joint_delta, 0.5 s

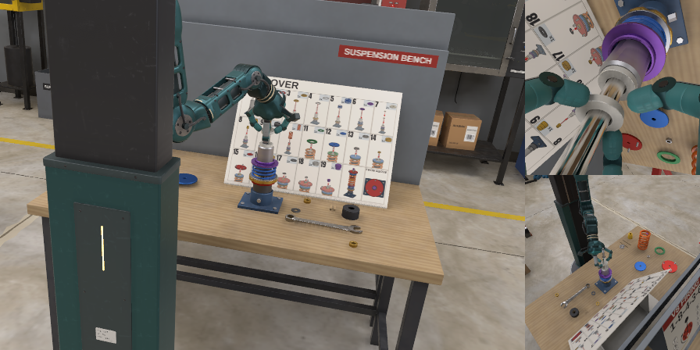R joints 31 3 113 -6 -60 -148, 473 -202 236, 42 4 -91, -54 82 -21, 39, tips 0 -30 137, 20 11 134, -27 16 137. Torso joints 773. Base. Camera -967 -430 692, 92 15 -37, 19 -98 9

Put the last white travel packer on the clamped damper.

R499487448494565509485t500505498i500500500m509497497 B500500500
